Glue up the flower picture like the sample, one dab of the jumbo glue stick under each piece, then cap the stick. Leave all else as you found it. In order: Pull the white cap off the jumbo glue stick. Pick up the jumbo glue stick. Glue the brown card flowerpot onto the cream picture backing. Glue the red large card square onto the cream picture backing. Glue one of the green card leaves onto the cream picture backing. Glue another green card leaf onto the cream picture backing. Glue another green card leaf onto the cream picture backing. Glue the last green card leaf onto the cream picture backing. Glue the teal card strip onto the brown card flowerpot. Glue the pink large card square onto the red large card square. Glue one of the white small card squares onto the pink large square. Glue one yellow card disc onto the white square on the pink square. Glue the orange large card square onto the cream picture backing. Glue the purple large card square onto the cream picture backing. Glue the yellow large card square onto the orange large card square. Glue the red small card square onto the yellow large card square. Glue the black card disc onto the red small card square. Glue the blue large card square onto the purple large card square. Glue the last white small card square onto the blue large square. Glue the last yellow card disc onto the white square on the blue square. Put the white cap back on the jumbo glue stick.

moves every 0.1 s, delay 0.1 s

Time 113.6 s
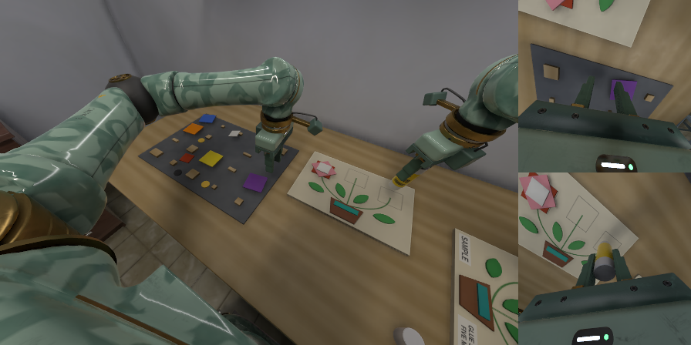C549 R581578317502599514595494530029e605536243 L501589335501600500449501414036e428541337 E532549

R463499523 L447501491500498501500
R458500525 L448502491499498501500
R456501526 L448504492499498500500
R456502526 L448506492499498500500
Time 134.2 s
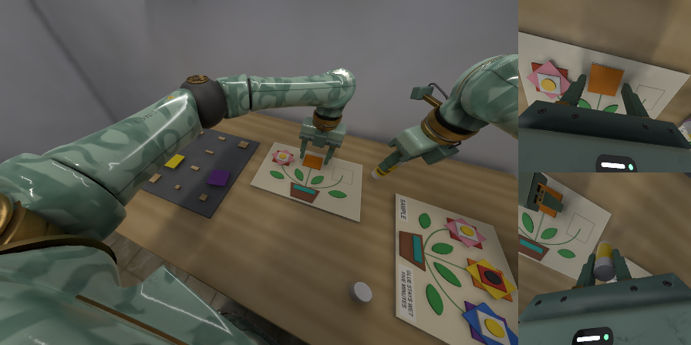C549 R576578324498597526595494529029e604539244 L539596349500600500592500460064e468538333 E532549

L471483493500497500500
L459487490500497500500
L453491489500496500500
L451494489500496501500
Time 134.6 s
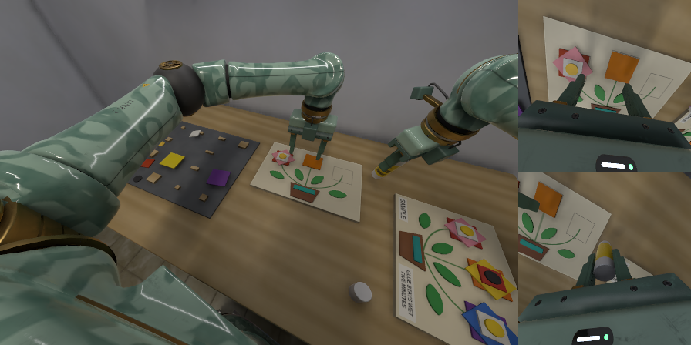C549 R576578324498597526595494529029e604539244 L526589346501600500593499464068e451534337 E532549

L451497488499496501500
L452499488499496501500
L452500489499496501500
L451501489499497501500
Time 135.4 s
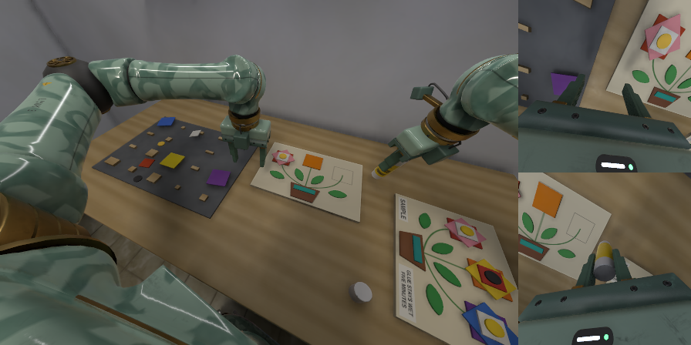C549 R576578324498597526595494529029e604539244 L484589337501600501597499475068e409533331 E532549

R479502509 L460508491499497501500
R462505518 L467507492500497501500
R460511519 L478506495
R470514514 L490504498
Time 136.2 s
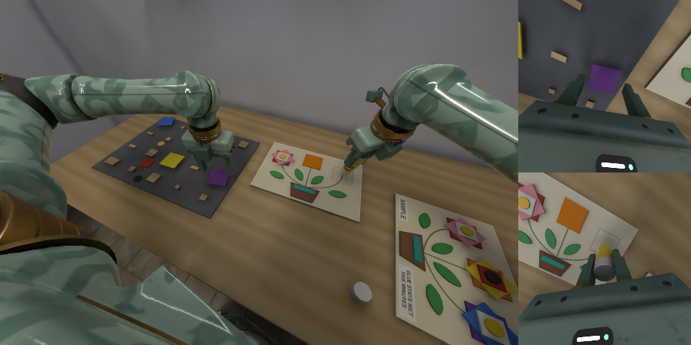C549 R559583332498597526595494529029e594541254 L467593334500600500598500480068e395536323 E532549

hold
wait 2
L500503499
R500500500 L500506499500501500500
R500503500 L500509498
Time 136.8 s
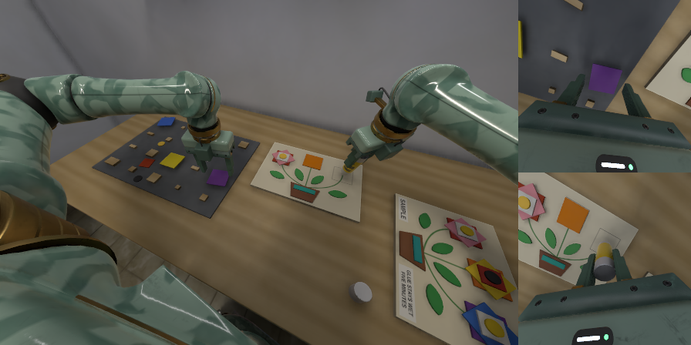C549 R559583332498597526595494529029e594541254 L467594334500600500598500480068e395536323 E532549

R500507500 L500510498500501500500
R500509500 L499509498
R500509500 L500507499
R500505500 L500503499
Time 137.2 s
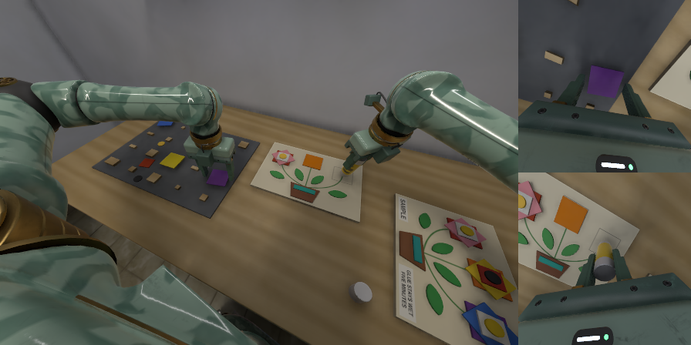C549 R559587332498597526595494529029e594543254 L467598333500600500598500479068e395537323 E532549

hold
hold
L500500500500500500485
hold
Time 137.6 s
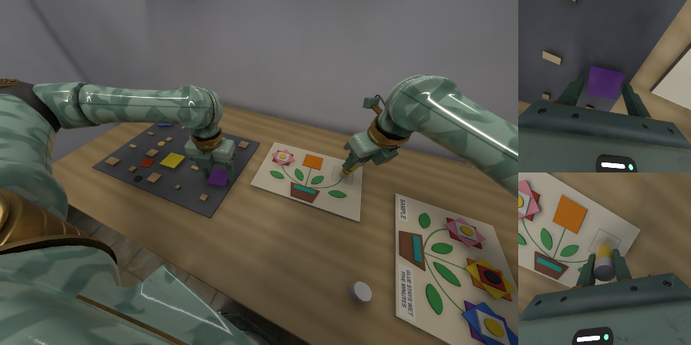C549 R559587332498597526595494529029e594544254 L467599333500600500598500479063e395537323 E532549

hold
hold
L500500500500500500497
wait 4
L500501500
hold
hold
R500495499 L500494500
R501487499 L501486500
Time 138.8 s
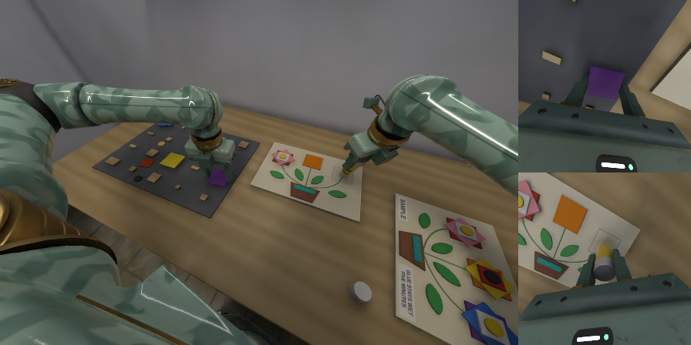C549 R559587332498597526595494529029e594543254 L467598333500600500598500479055e395537323 E532549

R506482496 L508482500500501500500
R513483490 L518483500500502500500
R525487484 L533486500499502500500
R535489478 L546488501500503500500
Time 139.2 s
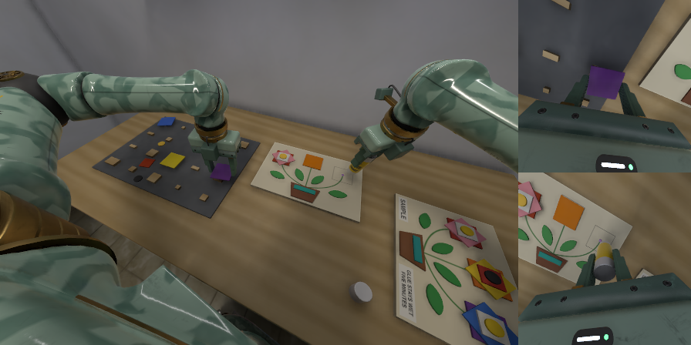C549 R565580328499597526595493529029e599540250 L475591333500600500597500477055e403535327 E532549

R540493475 L553492501500503500500
R541496474 L554495501500503500500
R540498474 L553498501500503500500
R539498475 L555499501500504499500
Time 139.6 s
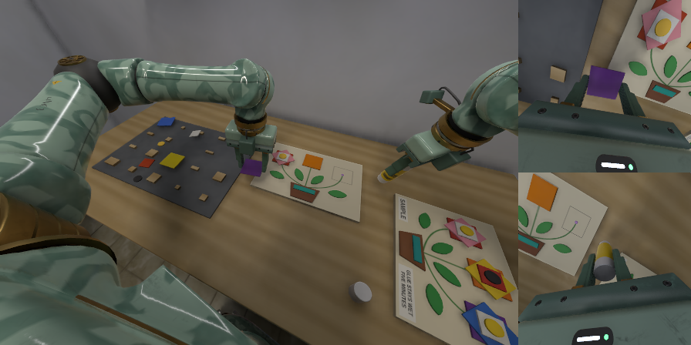C549 R583578317498596526595494529029e609540237 L498589334499600499596501472055e426532336 E532549

R534499478 L556499501501504499500
R526500483 L555499502501503499500
R516500489 L553500502500503499500
R508499494 L554501502500503499500
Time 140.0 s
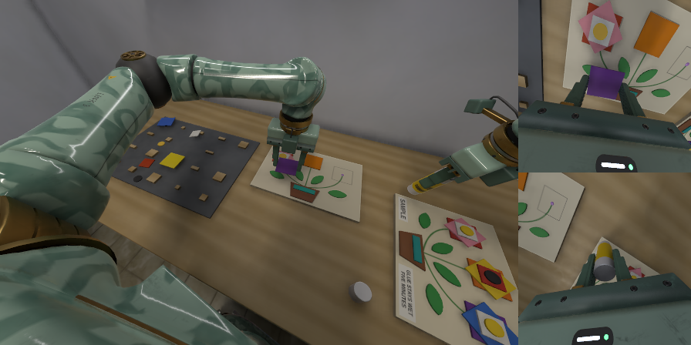C549 R594578310498597526595494529029e614541227 L521589334499600499594501467055e450532337 E532549

R503499498 L555503502501503499500
L555506502501503499500
L552509502501503499500
L548512502501504499500
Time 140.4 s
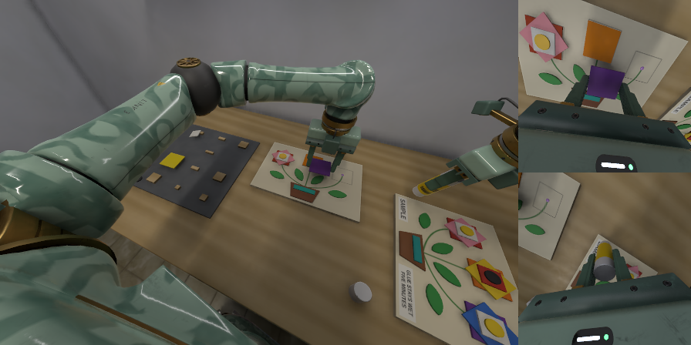C549 R595578309499597526595494529029e615540227 L545591335499600499593501463055e473534331 E532549

L540513502
L529513501500502499500
L518510501
L508507501501501499500
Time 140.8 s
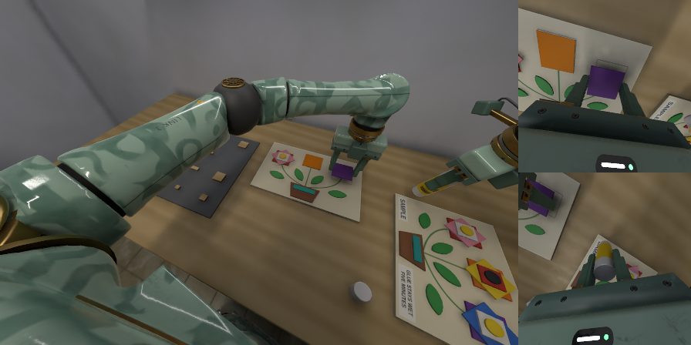C549 R595578309499597526595494529029e615540227 L559597335499600499592500460055e488539323 E532549

hold
L500500501
hold
hold
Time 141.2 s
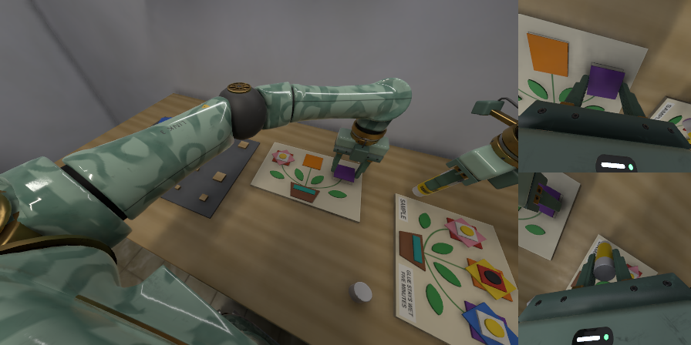C549 R595578309499597526595494529029e615540227 L559597335500600500591500459055e488539322 E532549

hold
hold
hold
L499499500
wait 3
L499503499
L499507500
L499507500
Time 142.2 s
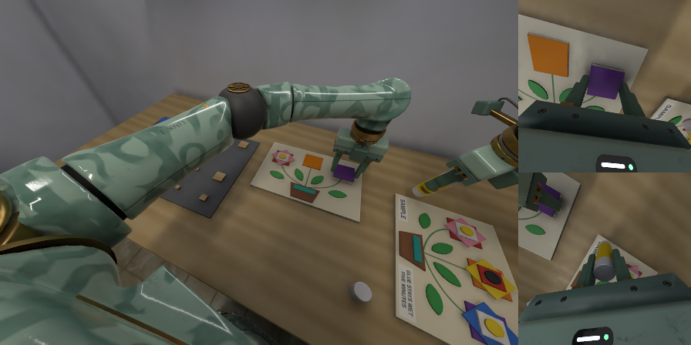C549 R595578309499597526595494529029e615541227 L559598335500600500591500459055e488540322 E532549

L500505499500500500509
hold
hold
hold
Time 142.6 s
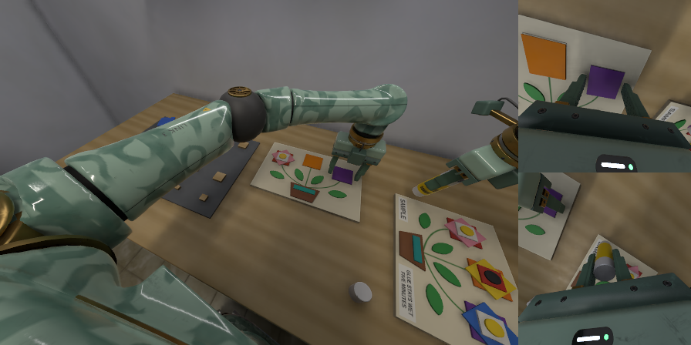C549 R595578309499597526595494529029e615540227 L559600335500600500591500459064e488541322 E532549

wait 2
L499492500
L498485500
L491480500
L481480501500500500504
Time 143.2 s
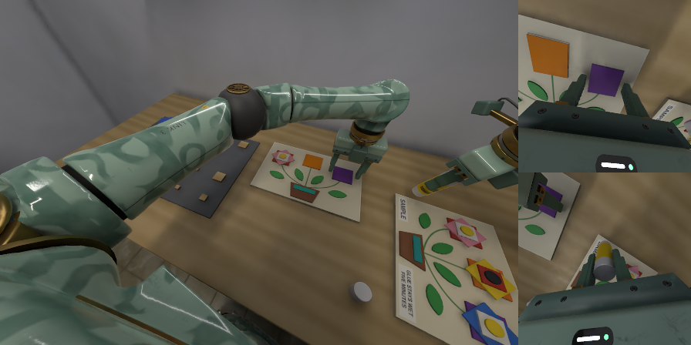C549 R595578309498597526595494529029e615540227 L559596335500600500591500459064e486538324 E532549

L466482504
L454486505
L446491505
L444494505500499500500
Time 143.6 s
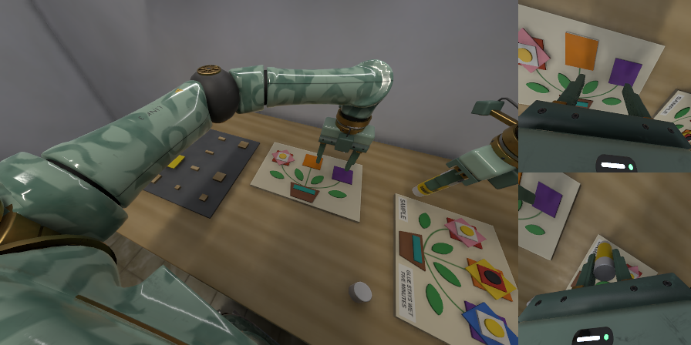C549 R595578309498597526595494529029e615541227 L543590337500600500591500459068e468534333 E532549

L443497506
L444499506499499501500
L443500506
R499499500 L444500506
